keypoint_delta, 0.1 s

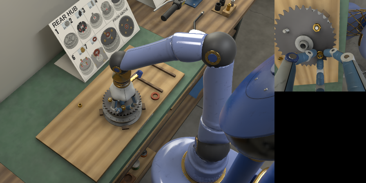R -48 1044 704, 1 100 0, 30 0 -95, 20, tips 0 -18 146, 16 9 146, -16 9 146. Camera 1157, 0 80 60, 100 0 0

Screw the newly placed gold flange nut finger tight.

R500500500502500496497500504t500502500i498500500m502499500
